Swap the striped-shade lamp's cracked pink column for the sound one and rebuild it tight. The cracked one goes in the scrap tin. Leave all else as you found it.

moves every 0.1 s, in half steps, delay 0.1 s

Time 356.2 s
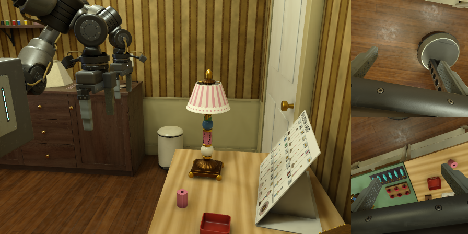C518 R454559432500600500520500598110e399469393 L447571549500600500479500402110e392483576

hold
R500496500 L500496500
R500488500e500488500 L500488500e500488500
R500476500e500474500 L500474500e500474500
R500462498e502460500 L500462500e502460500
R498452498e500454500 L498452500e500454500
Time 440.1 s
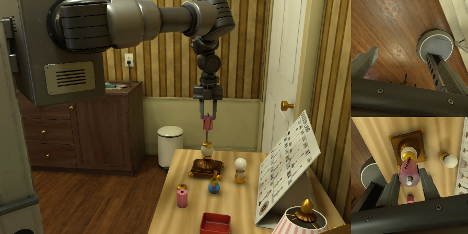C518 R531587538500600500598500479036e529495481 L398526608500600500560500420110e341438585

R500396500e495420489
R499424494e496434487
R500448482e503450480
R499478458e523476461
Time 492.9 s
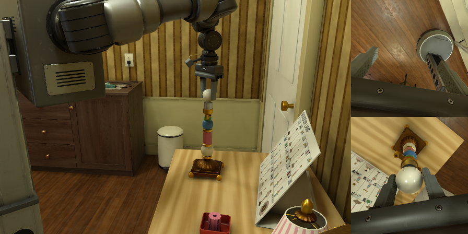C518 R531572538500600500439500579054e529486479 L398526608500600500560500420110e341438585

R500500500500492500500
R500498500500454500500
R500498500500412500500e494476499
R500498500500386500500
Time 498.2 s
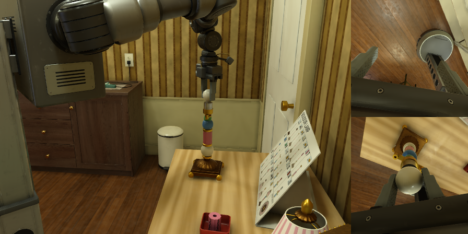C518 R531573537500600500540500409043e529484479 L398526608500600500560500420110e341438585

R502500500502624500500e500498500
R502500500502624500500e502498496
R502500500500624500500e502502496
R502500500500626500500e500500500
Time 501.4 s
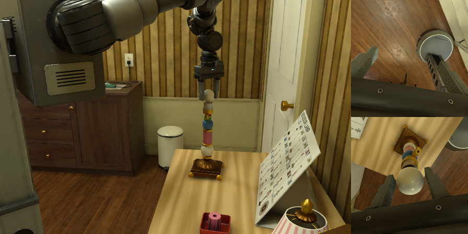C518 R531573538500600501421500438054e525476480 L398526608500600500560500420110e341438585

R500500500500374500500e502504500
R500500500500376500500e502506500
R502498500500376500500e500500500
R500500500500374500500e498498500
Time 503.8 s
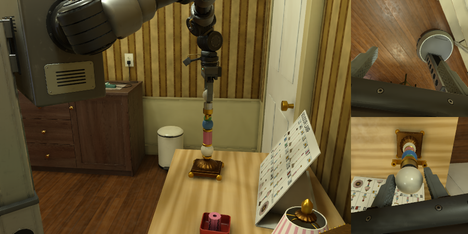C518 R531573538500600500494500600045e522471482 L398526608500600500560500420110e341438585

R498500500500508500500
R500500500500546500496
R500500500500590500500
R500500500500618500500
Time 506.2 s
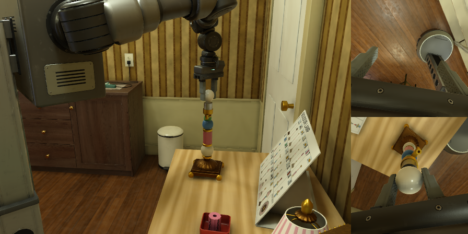C518 R531573538500600501409500458043e529484479 L398526608500600500560500420110e341438585

R502500498500626500500e500498500
R500500498500626500500e500498500
R500500498500624500500
R500500498500624500500e502508500
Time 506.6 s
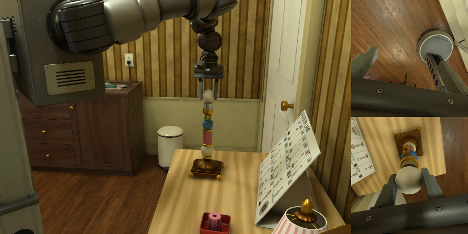C518 R531573538500600501408500539043e529485479 L398526608500600500560500420110e341438585

R500500498500618502500
R500500498500576500500
R500500500500536500500
hold
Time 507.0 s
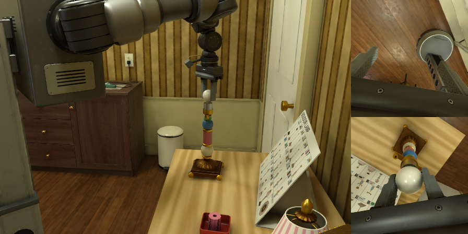C518 R531573538500600501450500587043e530487479 L398526608500600500560500420110e341438585

hold
hold
R498500500500498500511
hold
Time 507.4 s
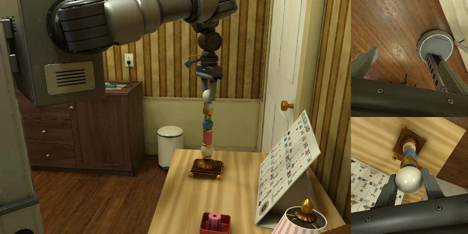C518 R531573538500600501452500587049e529487479 L398526608500600500560500420110e341438585

R500498500500500500500
hold
R500500498500476500500
R500500498500430500500e494478501
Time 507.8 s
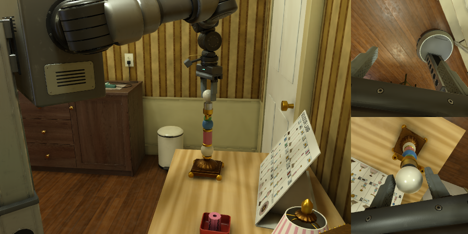C518 R531573538500600501451500587054e529487479 L398526608500600500560500420110e341438585

R500500500500394500500
R500498500500380500500
R498500500500378500500
R500498500500376500500e487470504
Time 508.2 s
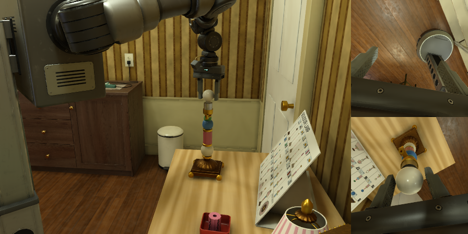C518 R531573538500600500404500527054e528482479 L398526608500600500560500420110e341438585

R500500500500376500500
R502498500500376500500
R500500498500376500500
R500500498500376498500e494486501
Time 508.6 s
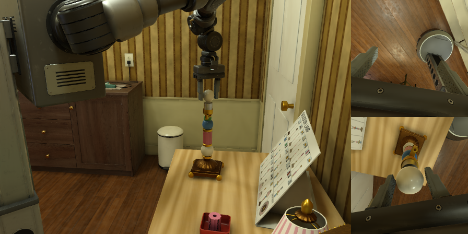C518 R531573538500600500415500447054e525476481 L398526608500600500560500420110e341438585

R498500498500376500500e498496500
R500500500500374500500e502504498
R502500500500376500500
R500500500502376500500e500498500
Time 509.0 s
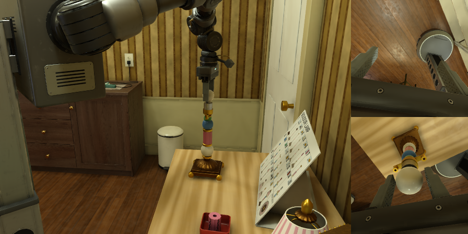C518 R531573538500600500483500401054e525476481 L398526608500600500560500420110e341438585

R500498500500378500500e500498498
R500500500500376500500e504506497
R500500500500376498500e500500500
R500500500500376500500e500500498
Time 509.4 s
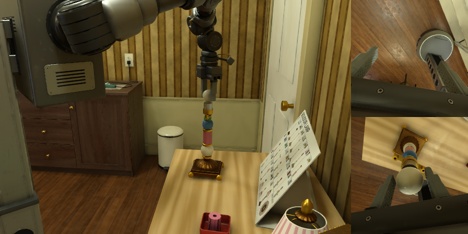C518 R531573538500600500561500421054e525476481 L398526608500600500560500420110e341438585

R500498500500376500500e500498498
R500500500500376500500e500498498
R500500500500376500500e500498498
R500500498500378500500e500500500
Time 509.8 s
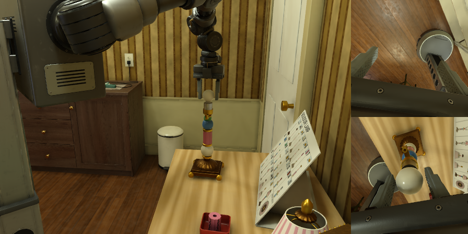C518 R531573538500600500600500492054e524476481 L398526608500600500560500420110e341438585

R500500498500376500500e502500496
R500500500500376500500e500498498
R500500500500374500500e500500500
R500500500500376500500e500500500
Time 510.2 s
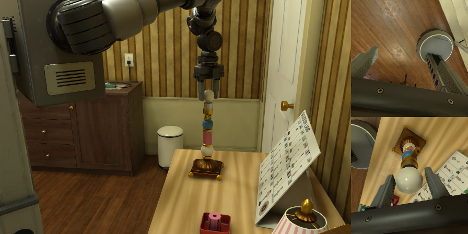C518 R531573538500600500580500560054e525476481 L398526608500600500560500420110e341438585

R500500500500376500500
R500500500500376500500
R500498500500400500500
R500500498500444500500
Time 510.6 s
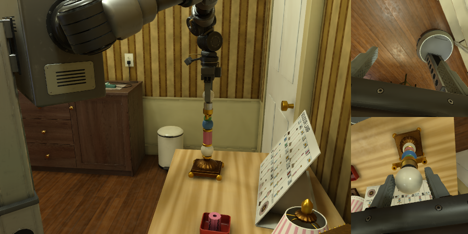C518 R531573538500600500503500600054e522473482 L398526608500600500560500420110e341438585

hold
hold
R500500500500500500487
hold
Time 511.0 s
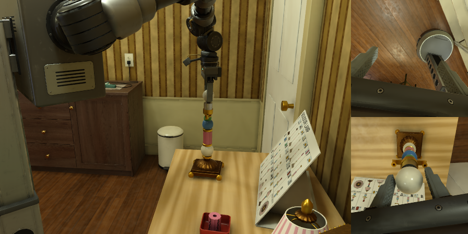C518 R531573538500600500495500600054e522472482 L398526608500600500560500420110e341438585

hold
hold
R500498500500502500496
hold
R500500500500526500500
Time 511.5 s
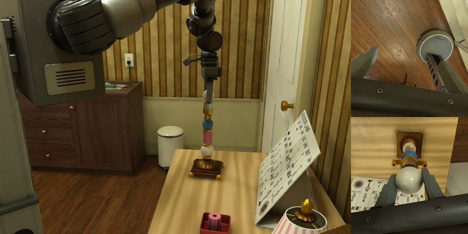C518 R531573538500600500495500600043e522472482 L398526608500600500560500420110e341438585

R500500500500568500500
R500500500500606500500
R500500500500622500500
R500500500502624500500
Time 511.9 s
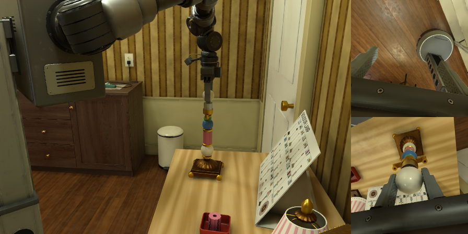C518 R531573538500600500542500591043e525476481 L398526608500600500560500420110e341438585

R500500500502626500500
R500500502502624500500
R500500502500624500500
R500500502500624500500
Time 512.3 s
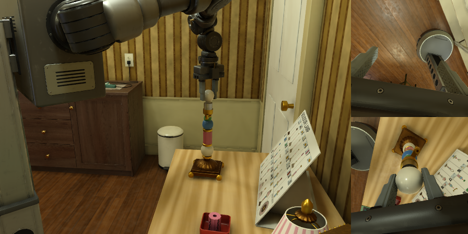C518 R531573537500600500592500539043e527481479 L398526608500600500560500420110e341438585

R500500502500624500500e506518497
R500500502502624500500e504508497
R500500502502626500500e502500496
R502500500500624500500e500498498
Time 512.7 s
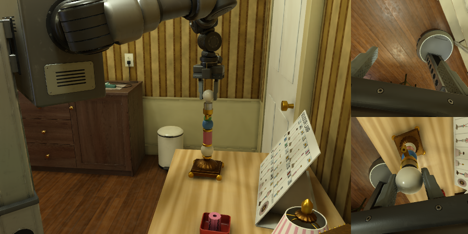C518 R531573537500600500591500458043e529485479 L398526608500600500560500420110e341438585

R502500500500624502500e500500500
R502500500500624500500e500500500
R502500500500624500500e500500500
R502500500502624500500e502502498
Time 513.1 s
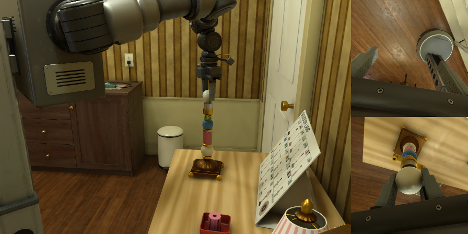C518 R531573537500600500530500405043e529485479 L398526608500600500560500420110e341438585

R502500500502626500500e502498496
R502500500500624500500e500496498
R502500500500624500500e500500500
R502500500500624500500e500498498
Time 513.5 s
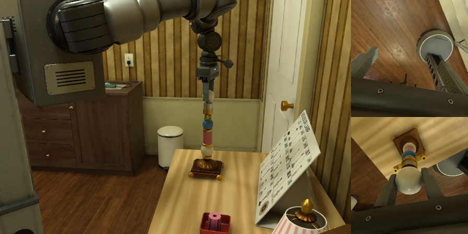C518 R531573538500600500450500414043e528484479 L398526608500600500560500420110e341438585

R502500500502624500500e502502498
R502500500500624500500e500498498
R502500500500624500500e500500500
R500500500500624500500e502504498
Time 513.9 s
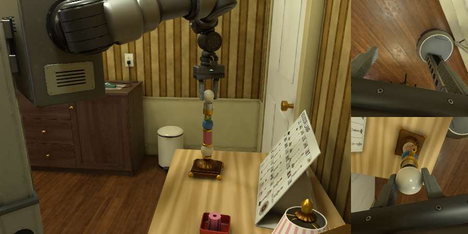C518 R531573538500600500402500479043e529485479 L398526608500600500560500420110e341438585

R500500500500624500500e502500496
R500500500500626500500
R500500500500624500500e504514499
R500500500500600500500
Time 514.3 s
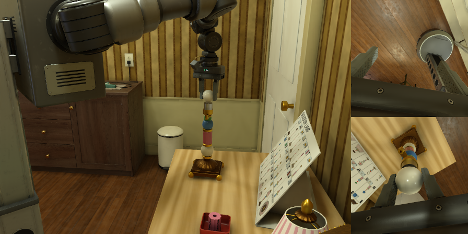C518 R531573538500600500425500566043e529486479 L398526608500600500560500420110e341438585

R500498500500556500500
hold
hold
hold
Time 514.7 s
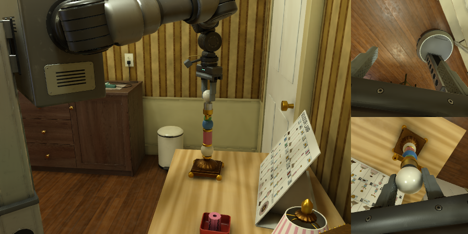C518 R531573538500600500452500588043e529488479 L398526608500600500560500420110e341438585

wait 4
R498498500500500500511
hold
hold
hold
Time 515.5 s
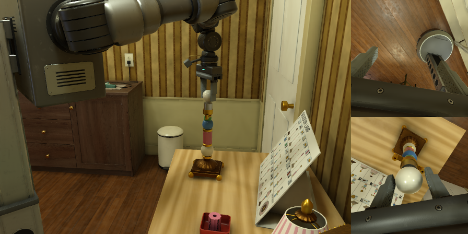C518 R531573538500600500452500588054e529487479 L398526608500600500560500420110e341438585

R500500500500476500500
R500500500500432500500
R500500500500396500500e492474503
R500500498500382500500
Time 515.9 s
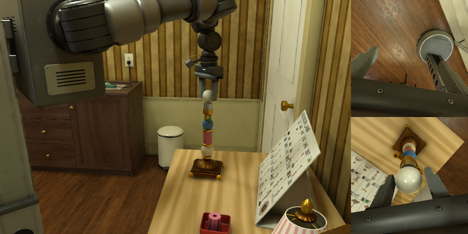C518 R531573538500600500424500565054e529485479 L398526608500600500560500420110e341438585

R500498498500380500500
R500500500500378500500
R500500500502380500500e487468504
R500500500500380500500
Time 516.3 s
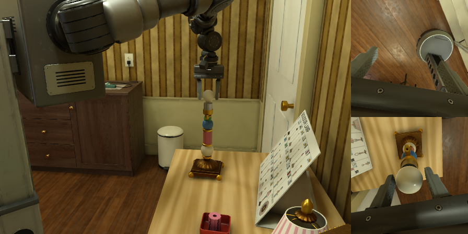C518 R531573538500600500400500499054e527481480 L398526608500600500560500420110e341438585

R500498498500380500500
R500498500500380500500e492486503
R500500500502380500500
R500500500502380500500e498496502
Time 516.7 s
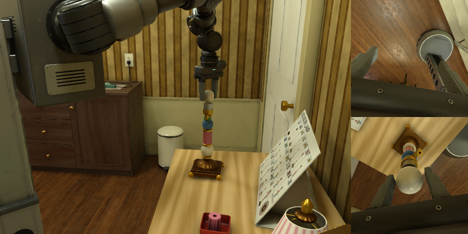C518 R531573538500600500431500427054e525476481 L398526608500600500560500420110e341438585

R500500498500380498500e500500500
R500500500500380498500e504506499
R500500500500378500500
R500498500500380500500e500498500
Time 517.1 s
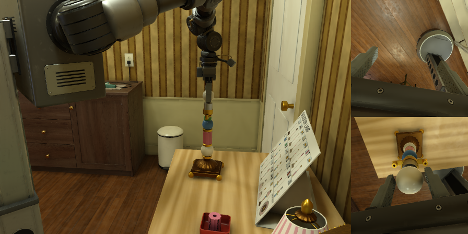C518 R531573538500600500514500401054e525476481 L398525608500600500560500420110e341438585

R500498500500378500500e502502496
R500500500500380500500e504508497
R502500498500380500500
R500500500500380500500e498498500
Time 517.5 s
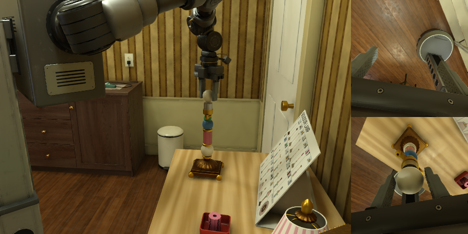C518 R531573538500600500582500442054e524476481 L398526608500600500560500420110e341438585

R500498500500404498500
R498500500500446500500
R500500498500482500500
hold
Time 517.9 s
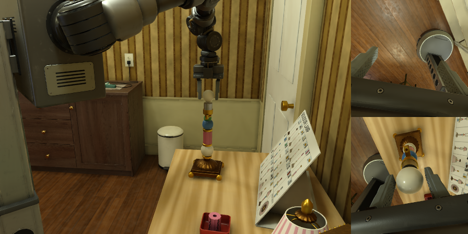C518 R531573538500600500599500483054e524475481 L398526608500600500560500420110e341438585

R502500500500502500487
R500500500
hold
hold
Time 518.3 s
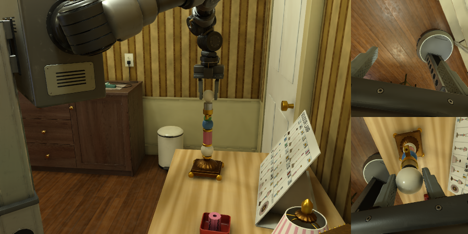C518 R531573538500600500598500482044e524475481 L398526608500600500560500420110e341438585

R500500500502524500500
R500500500502566500500
R500500500500602500497
R500500500500616502500
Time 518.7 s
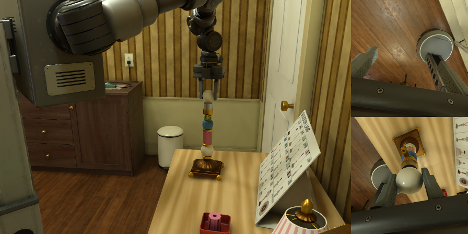C518 R531573538500600501586500448043e526478480 L398526608500600500560500420110e341438585

R498500500500620502500
R498500500500620500500
R498500500500620500500
R498500500502620500500e506514499
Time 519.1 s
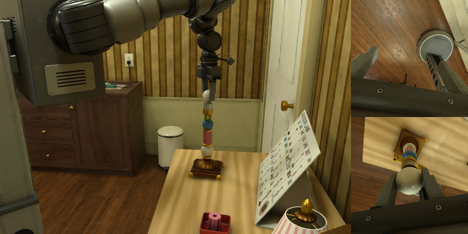C518 R531573538500600500523500403043e528484479 L398526608500600500560500420110e341438585

R498500500502620500500
R498500502500620500500e500500500
R498500502500618502500e500502500
R498500502502620502500e500498500
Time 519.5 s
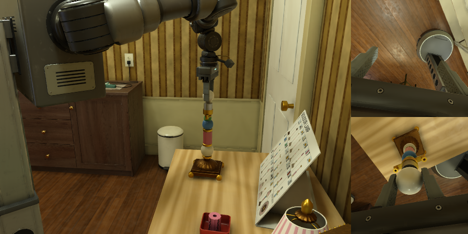C518 R531573537500600500446500416043e528485479 L398526608500600500560500420110e341438585

R498500502502620500500e500496498
R498500502500620500500
R500500502500618500500e500500500
R500500502500620500500e500498498
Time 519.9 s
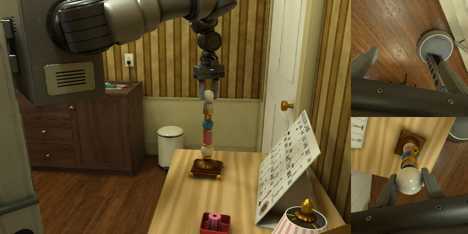C518 R531573537500600500402500480044e529485479 L398526608500600500560500420110e341438585

R500500502500598500500e498490498
R500500500500556500506
hold
hold
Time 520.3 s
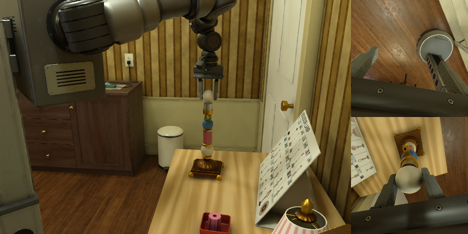C518 R531573538500600500403500523043e528484479 L398526608500600500560500420110e341438585

hold
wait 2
R498500498500530500500
R498500498500556500500e502506498
R498500500500550502500
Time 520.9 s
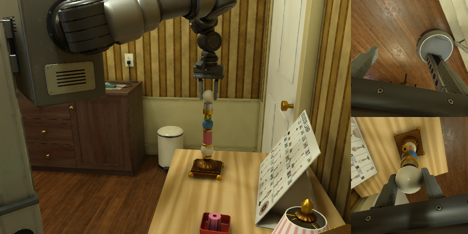C518 R531573538500600500406500533044e529485479 L398526608500600500560500420110e341438585

hold
R500500500500508500500
hold
hold
